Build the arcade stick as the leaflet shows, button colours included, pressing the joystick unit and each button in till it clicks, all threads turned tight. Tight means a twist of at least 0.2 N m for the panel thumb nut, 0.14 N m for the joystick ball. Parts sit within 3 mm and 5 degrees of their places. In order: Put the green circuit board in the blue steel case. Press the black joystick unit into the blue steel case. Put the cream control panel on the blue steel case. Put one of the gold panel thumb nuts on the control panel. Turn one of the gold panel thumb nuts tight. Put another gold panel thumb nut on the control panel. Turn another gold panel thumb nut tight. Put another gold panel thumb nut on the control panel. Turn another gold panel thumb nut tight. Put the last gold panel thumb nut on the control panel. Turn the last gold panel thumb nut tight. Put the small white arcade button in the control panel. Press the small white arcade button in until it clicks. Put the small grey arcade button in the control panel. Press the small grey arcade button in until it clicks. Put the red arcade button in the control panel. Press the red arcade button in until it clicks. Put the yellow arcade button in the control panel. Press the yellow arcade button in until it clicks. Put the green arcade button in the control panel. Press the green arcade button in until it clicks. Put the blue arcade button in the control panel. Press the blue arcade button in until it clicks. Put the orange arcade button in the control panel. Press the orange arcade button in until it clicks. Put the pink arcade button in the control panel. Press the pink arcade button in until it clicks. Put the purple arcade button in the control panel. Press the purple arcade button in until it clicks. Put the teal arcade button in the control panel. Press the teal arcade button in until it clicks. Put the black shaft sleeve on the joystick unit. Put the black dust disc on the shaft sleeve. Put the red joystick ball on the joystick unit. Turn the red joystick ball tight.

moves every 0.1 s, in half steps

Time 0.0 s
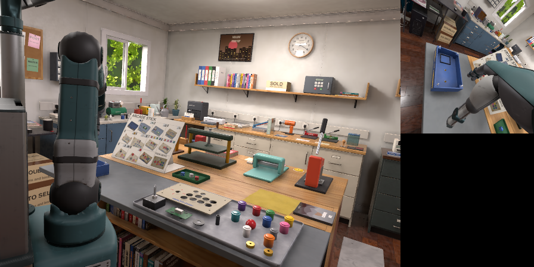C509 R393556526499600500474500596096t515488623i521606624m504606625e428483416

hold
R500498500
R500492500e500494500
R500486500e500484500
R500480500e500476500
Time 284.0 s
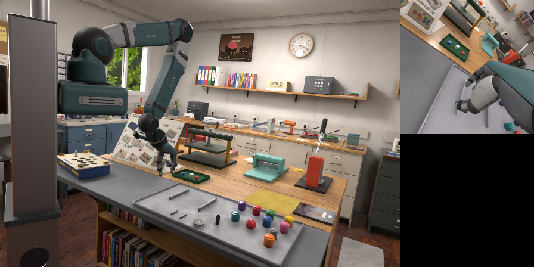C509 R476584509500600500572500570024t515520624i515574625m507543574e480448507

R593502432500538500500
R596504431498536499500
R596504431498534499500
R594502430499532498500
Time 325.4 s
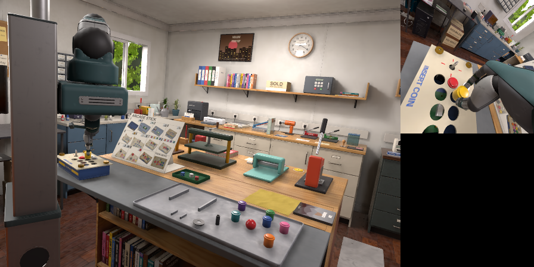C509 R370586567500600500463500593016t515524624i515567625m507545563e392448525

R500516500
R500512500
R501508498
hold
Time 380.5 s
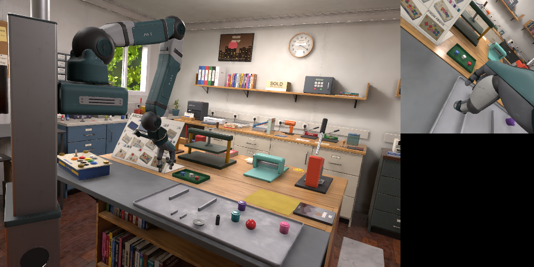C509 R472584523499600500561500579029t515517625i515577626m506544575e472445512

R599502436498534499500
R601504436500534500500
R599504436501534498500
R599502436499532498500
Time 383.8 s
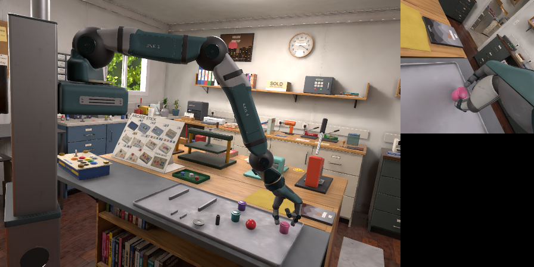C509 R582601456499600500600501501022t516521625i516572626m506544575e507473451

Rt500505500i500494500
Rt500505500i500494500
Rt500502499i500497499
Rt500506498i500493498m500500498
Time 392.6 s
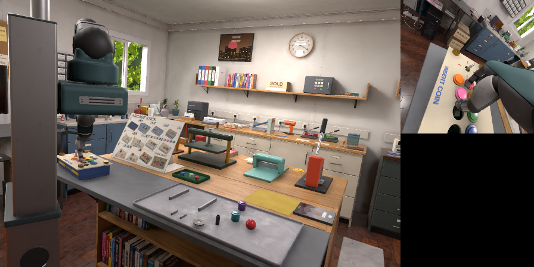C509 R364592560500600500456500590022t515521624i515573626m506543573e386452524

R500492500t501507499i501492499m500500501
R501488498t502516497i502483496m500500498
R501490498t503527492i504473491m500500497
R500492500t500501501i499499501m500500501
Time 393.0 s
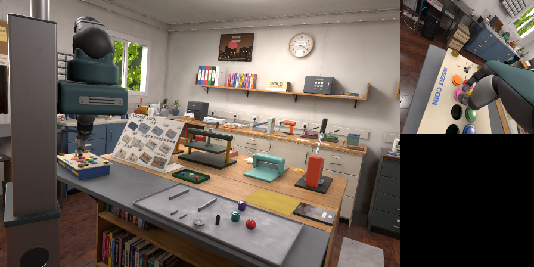C509 R364590560500600500456500590000t517539620i518552620m506543571e386451523

Rt499495503i498506504
Rt498492504i497509504m500500503
Rt500506499i500494498m500500501
R502504501t502523492i504478491m500500497
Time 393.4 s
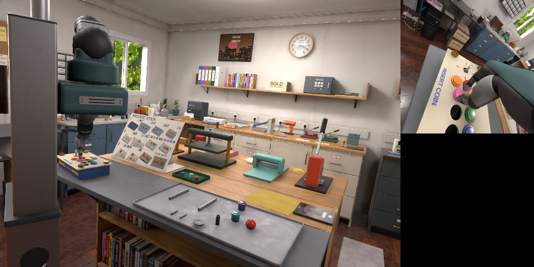C509 R364590560500600500456500590000t515535623i516557624m506543574e386450523

R502512501t500500501i500501501m500501500
R501518498t499493502m500500501
R501518498
R501522498t499493502i498507502
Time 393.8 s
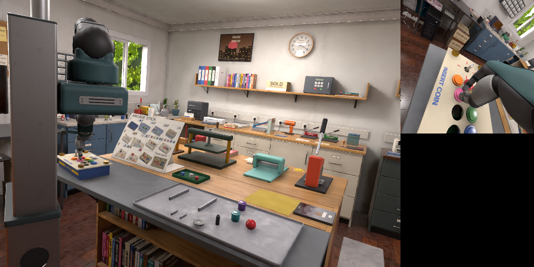C509 R364591560499600500457499590000t515538622i516560625m507543574e386452524

R501524498t500491502i499503500
Rt500490503i500501500
Rt500489503
Rt501488504
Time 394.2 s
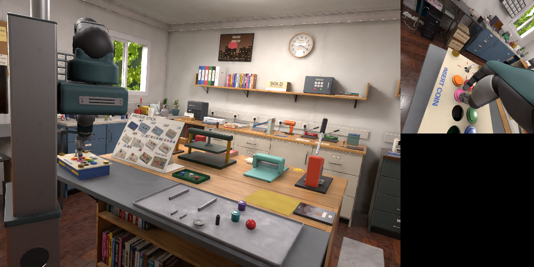C509 R363591560499600500457500590000t514537622i516561626m507543574e386452524

R505520497t501488504
R505502497t502487504
R507478496t501479503i499506500
R524450497502504501500t500476500i499515500
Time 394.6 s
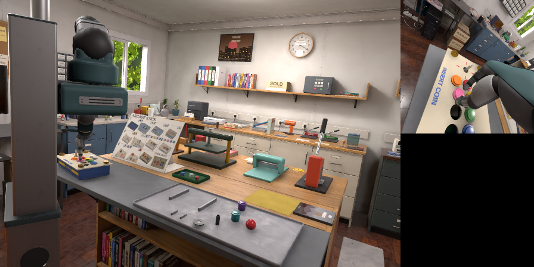C509 R364590560500600499457500590012t516525626i516562626m507543574e386450523

R548436492502508501500t499489499
R577458488500514500500t499498499i500510500
R598486488500520500500t500503499
R606500488500524500500t500503499
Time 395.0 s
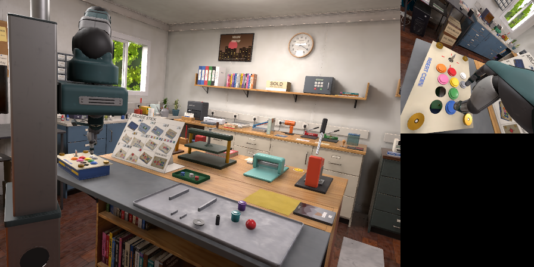C509 R379581558500600500466500594029t515515625i515577626m507543574e395441523

R608504487500526500500
R611504483500526500500
R612504481499526498500
R610504481499526498500
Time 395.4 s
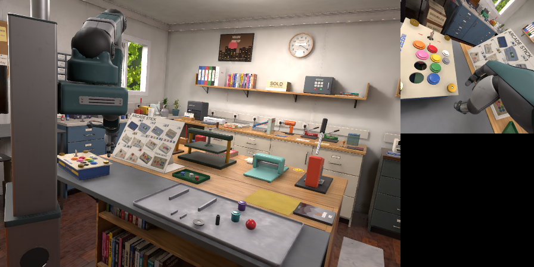C509 R404582554500600500487500599028t515517624i515577626m507543574e410441527

R609504476500528500500
R609504470500530500500
R610504466501530498500
R607506463501530498500
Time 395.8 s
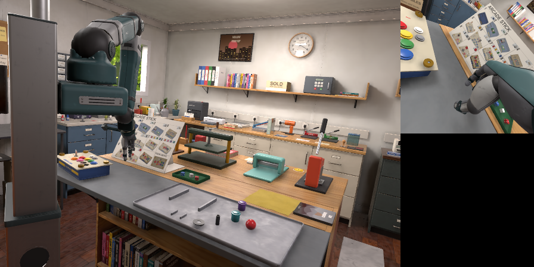C509 R427582548500600501509499600028t515517624i515577626m507543574e427442528

R606506459500532500500
R606504454498532499500
R604504454499532498500
R604504452501532498500
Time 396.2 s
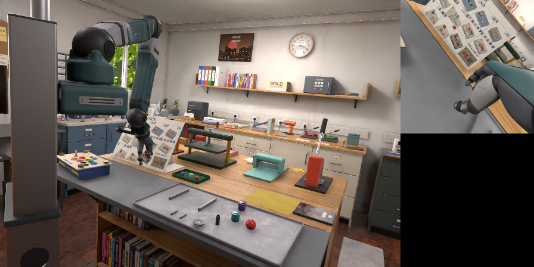C509 R448583538500600500533500594028t515517624i515577626m507543574e445444526

R604504452501534498500
R602504451500534500500
R603504449498534499500
R603504449498534499500
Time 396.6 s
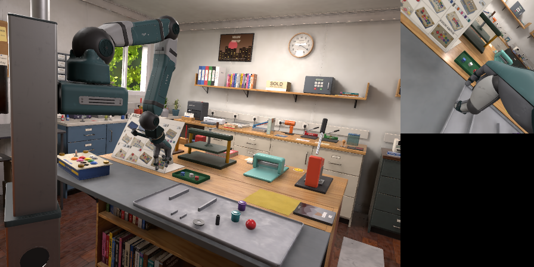C509 R469584528499600500556500583028t515517624i515577626m507543574e464445518

R602502451501532498500
R603502449501532498500
R603504447498532499500
R603504449498530499500
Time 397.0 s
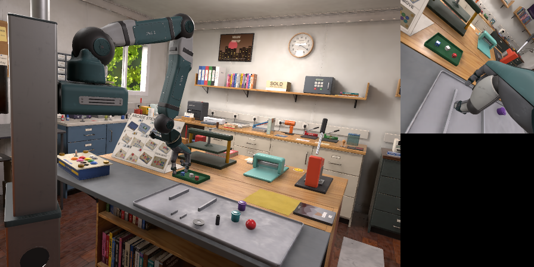C509 R490585518499600500574500567028t515517624i515577626m507543574e479445506

R603504449498528499500
R603504449499528498500
R601502449501526498500
R601502449500524500500
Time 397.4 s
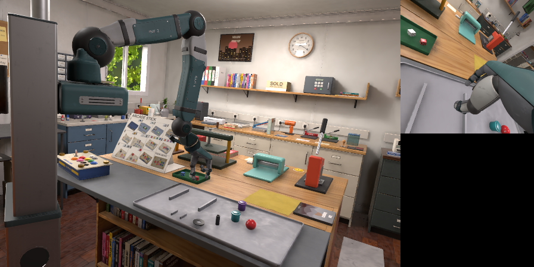C509 R512586509500600500586500551028t515517624i515577626m507543574e489445493

R601502449500524500500
R599502448501522498500
R599504448499520498500
R599504448498518499500
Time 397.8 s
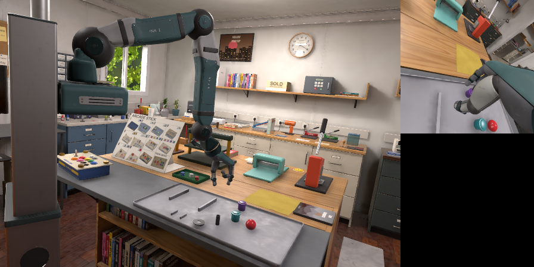C509 R533587498500600500593500537028t515517624i515577626m507543574e496446481

R597506450500518500500
R582514456500514500500
R565526463500510500500
R543536475501506498500
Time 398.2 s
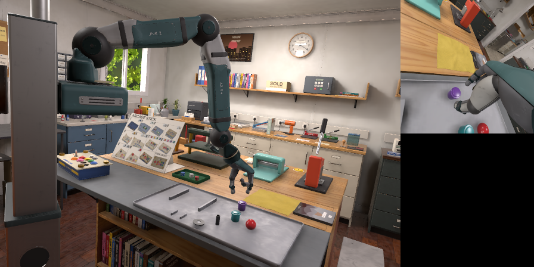C509 R550591490499600500596501527028t515517624i515577626m507543574e500452473

R520538487501504498500
R508526494
hold
hold
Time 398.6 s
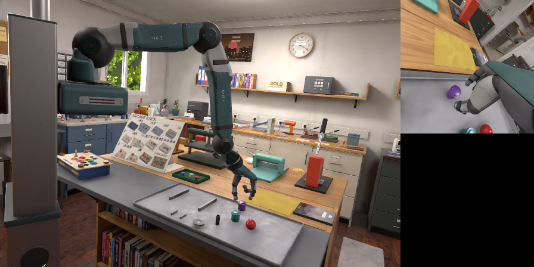C509 R551595489500600500597500526028t515517624i515577626m507543574e502458472

hold
R499502502506508500500
R501504502515518500500
R501506504518524501500
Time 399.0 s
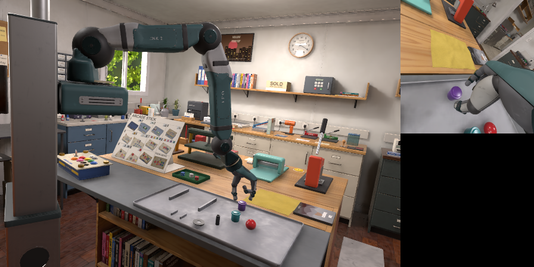C509 R551596490500600505598499520028t515517624i515577626m507543574e502458472

R501506504518524501500
R501506504520524502500
R501506502520524502500
R501510502518522503500
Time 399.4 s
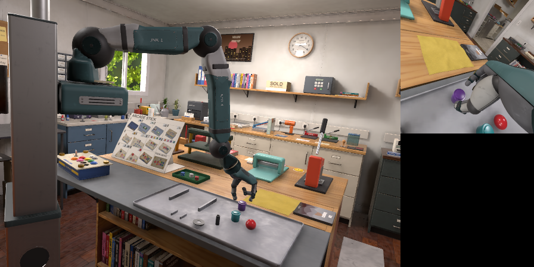C509 R552597492501598521600500499028t515517624i515577626m507543574e503461472

R501514502514516502500t500505500i500494500
R501520502508510500500
R500522500i500494500
R498514499t500504500i500494500
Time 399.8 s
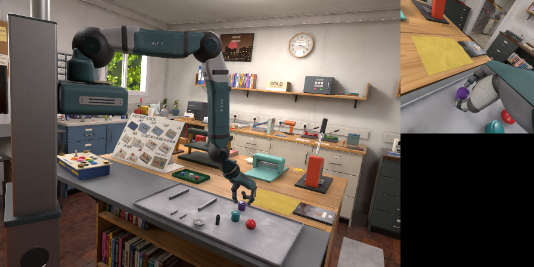C509 R552601492501597526600501493021t515521624i515571626m507543574e504465472

Ri500494500
R500500500t500504500i500494500
Rt500501500i500497499
Rt500505499i501494498m500500499
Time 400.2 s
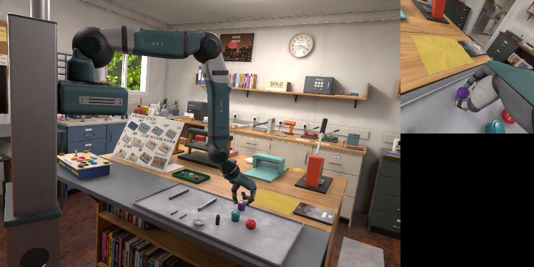C509 R552601492501597526600500493018t515523625i515567626m507543574e504465472

Rt500509498i501491497m500500497
Rt500511498i501490498
Rt501511498m500500497
Ri501490498m500500497
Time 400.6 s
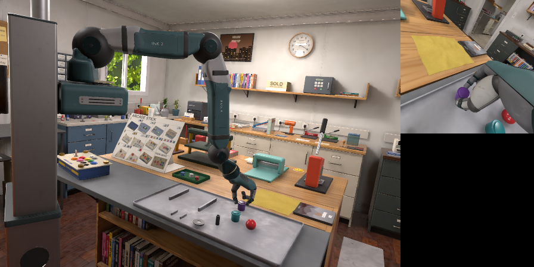C509 R552601492501597526600500493016t515524624i515566626m507543571e504465472

Rm500500497
R500498500m500500497
R500480500
R500456500m500500497
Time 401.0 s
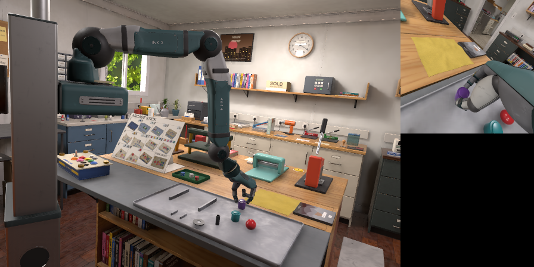C509 R552599492501597526600500493016t515523624i515566626m507543568e503464472

R493432502500498500500
R481420509m500500497
R455430524500492500500
R428450537500488500500
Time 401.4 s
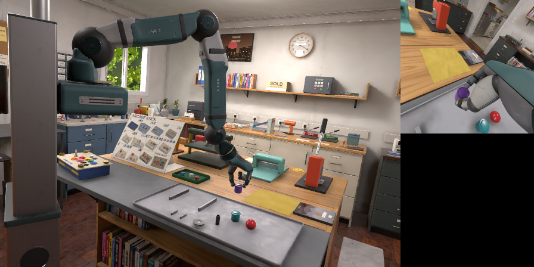C509 R547585494501597526600500496016t515523624i515566626m507544565e499449473

R412474544500484500500m500501498
R403488550499482502500
R403496552499480502500
R400498554500480500500
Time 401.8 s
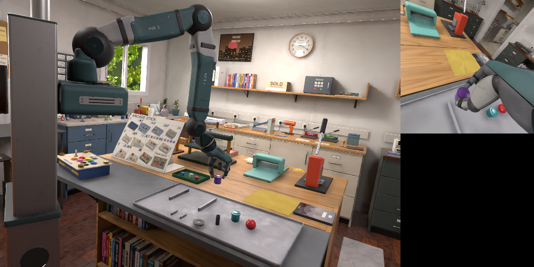C509 R524581505497597525599500511017t515523624i515566626m507544563e494443482

R400498554500478500500
R401496552500476500500
R401496552500476500500
R400498554501474502500
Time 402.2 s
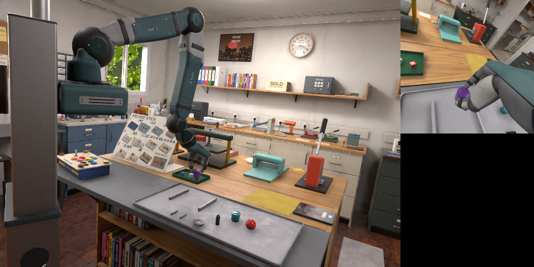C509 R503580515493597524596500528017t515523624i515566626m507544563e487442493

R400498554501474502500
R398498553502472501500
R398496553500470500500
R398496553499468502500
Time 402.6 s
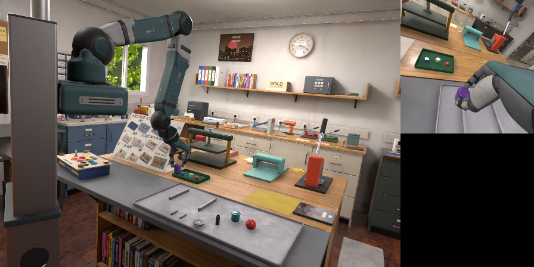C509 R482579525488597522588500548017t515523624i515566626m507544563e477442506

R398496553500468500500
R398496553502468501500
R398496553501468502500
R398496553501468502500
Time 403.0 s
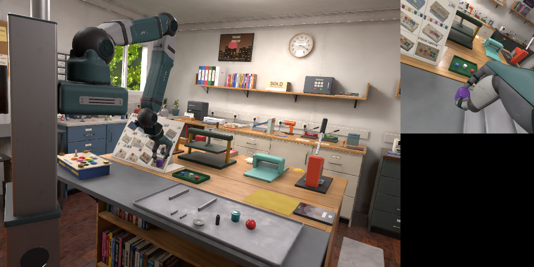C509 R461578536483597519574500568017t515523624i515566626m507544563e462442518

R399496551500466500500
R399496551500466500500
R395496550502468501500
R394496548501468502500
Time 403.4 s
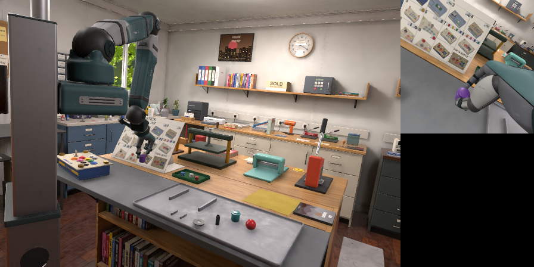C509 R440578546479597514555500584017t515523624i515566626m507544563e444441525

R394496541499468502500
R391494536500468500500
R389494529502468501500
R389496523501470502500
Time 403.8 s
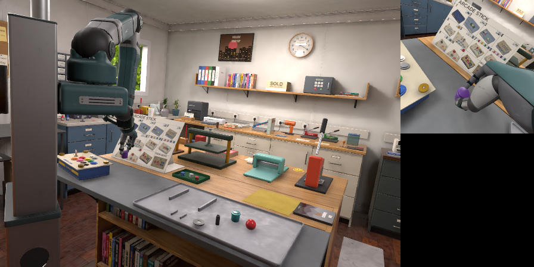C509 R420577552476597510536500593017t515523624i515566626m507544563e426439527

R389496517499470502500
R388494512499470502500
R386494505499470502500
R386496503501472502500
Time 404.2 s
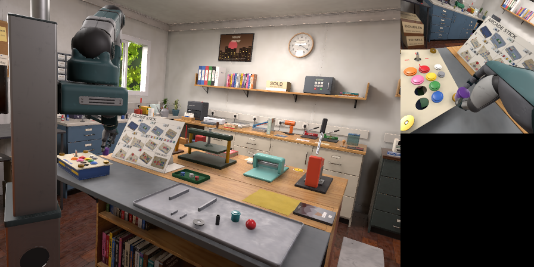C509 R393576554475597503512500599017t515523624i515566626m507544563e409438525

R391498503501474502500
R399502501500476500500
R416516500500480500500
R437528500500486500500
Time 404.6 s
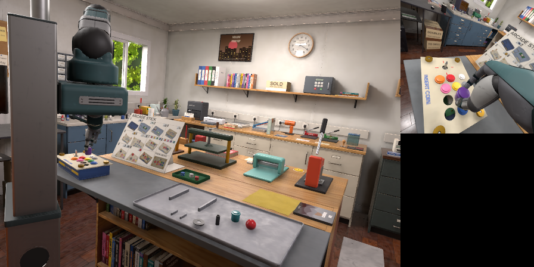C509 R376577554474597499497500600017t515523624i515566626m507544563e395439522

R463538499499492502500
R482538499
R494524498
hold
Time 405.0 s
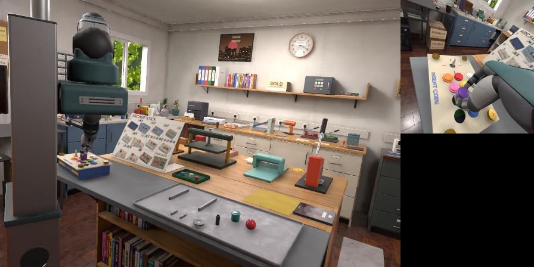C509 R371584554474597498494500600017t515523624i515566626m507544563e391446524

R500500500
hold
R500502500
R500506500
R501510498
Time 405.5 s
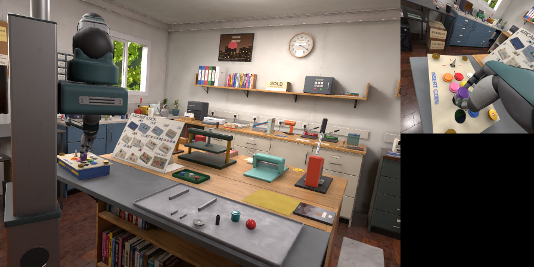C509 R371585554474597498494500600017t515523624i515566626m507544563e391447524

R501512498
R500514500
R502514501
R502514501
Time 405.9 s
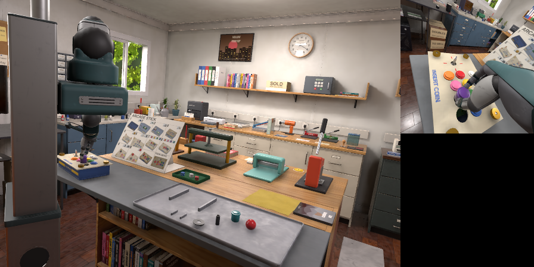C509 R371588554474597498494500600017t515523624i515566626m507544563e390450525

R500508500
R500502500
hold
hold
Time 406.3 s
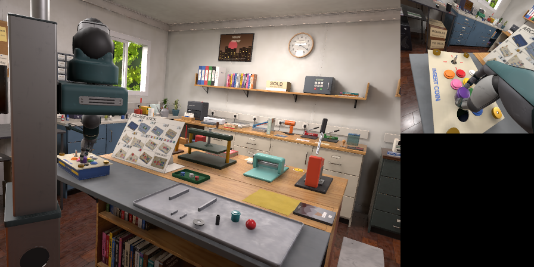C509 R371589554474597498494500600017t515523624i515566626m507544563e390451525

hold
R500508500t500515496i502486496m500500501
R500516500t502527492i505475491m500500502
R500516500t503538484i507464482m500500501
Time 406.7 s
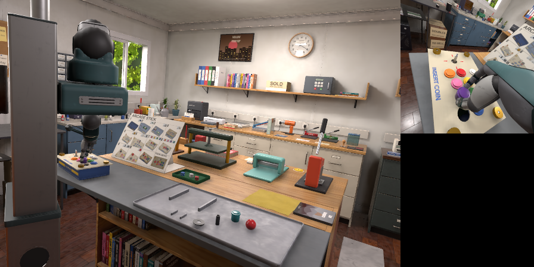C509 R371590554474597498494500600016t515524624i515566626m507544563e390453526

R500514500t502529490i504471488
R500508500t502510498i499490497m500500499
Rt502498500i498502500
Rt503496500i497504500
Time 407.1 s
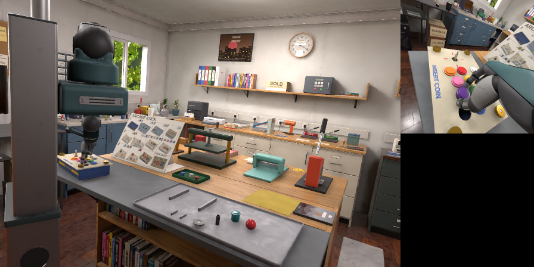C509 R371593554474596498494500600016t513524624i518566626m507544564e390455526

Rt502495500i498505500
hold
hold
Rt500501500i499502500
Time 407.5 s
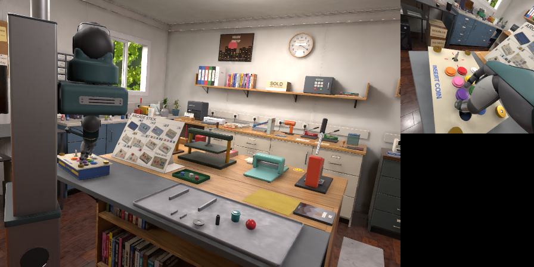C509 R371593554474596498494500600023t515519624i515570625m507544563e390455526

Ri499502500
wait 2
R500498500
R500496500t500503500i500499500m499499511
R500492500t501509499i502490498m499499510
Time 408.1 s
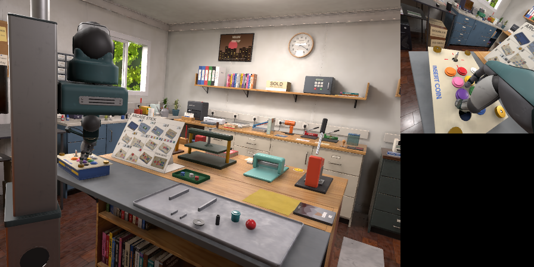C509 R371592554474597498494500600020t515522624i515571625m506543569e390454526

R500486500t501519496i503480495m500500505
R500486500t500508500i500496500m500501503
R500490500t499499502i499501502
Rt499496503i498504503
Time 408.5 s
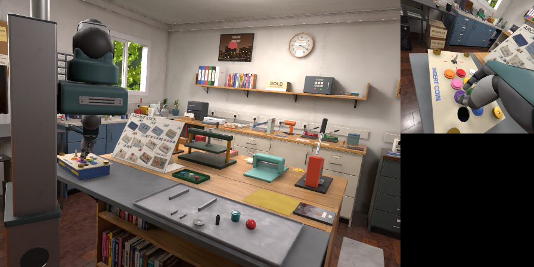C509 R371590554474596498494500600006t515532623i516563625m506544573e390452526

Rt500498500i500501500
Rt501516495i502484495m500500499
R500504500t500502500i500498500m500500501
R500512500
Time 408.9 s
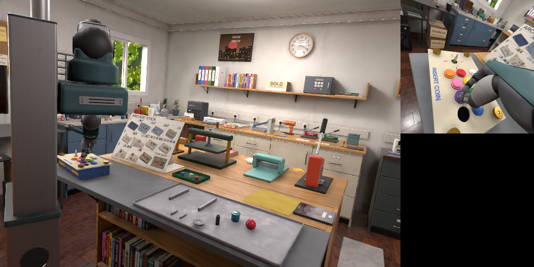C509 R371591554474596498494500600000t515537623i516557624m506544574e390452526

R501518498m500500501
R502520499
R501526498t500495501
R500526500t499494502
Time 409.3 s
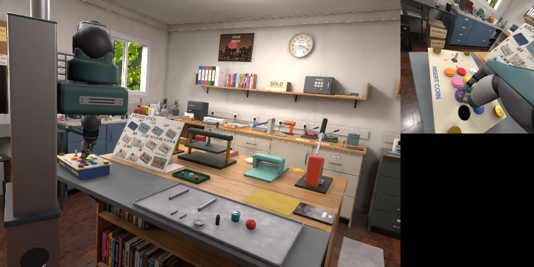C509 R371591554474596498494500600000t517538622i515561625m506544575e390454526

R499526502t498492502
Rt498491503
Rt497490503
R499522502t497489503
R499504502t497488504
R504480501t497481503i500507500
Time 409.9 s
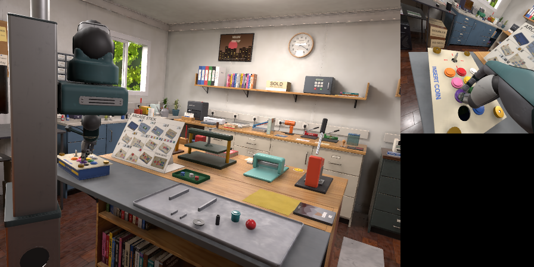C509 R371591554474597498494501600002t516535623i515561625m506544575e390453526

R521454498502504501500t497469501i499516500
R546438499502510501500t500485499i500515500
R575456502500518500500t502496499
R596486506500524500500t502505499
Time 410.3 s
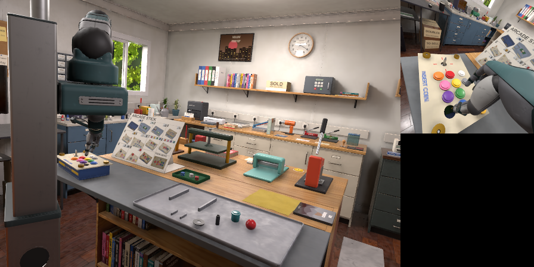C509 R377582555474597500499500600033t514511625i515575626m506544575e397443525

R605500506500526500500
R608504503500526500500
R610504495501526498500
R612504490501526498500t500501500
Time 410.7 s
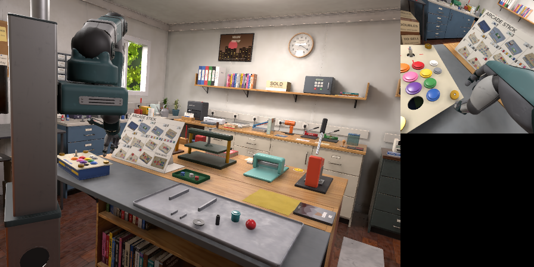C509 R399582555474597505519500598029t515516624i515577625m506544575e412444529

R610506483499526498500
R608506474499526498500
R605504463499526496500
R601504455499524496500
